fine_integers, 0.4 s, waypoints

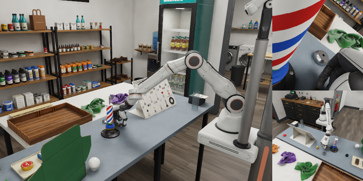R 691 356 1, -1 1 -100, 100 0 -1, 5, tips 24 46 154, 26 83 156, 9 62 103, -14 58 92, -30 56 83. Base. Camera -285 1297 714, 62 -72 -32, -75 -66 1
69062,35572,129,-22146,-22041,17,500,2434,4583,15432,2552,8261,15644,899,6167,10318,-1408,5750,9182,-3042,5582,8285,0,0,0

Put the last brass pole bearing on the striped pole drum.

69103,35538,406,-22147,-22041,10,0,2512,5264,15246,2651,7764,15450,906,6171,9703,-1404,5826,8641,-2943,5698,7828,9,-2,-5
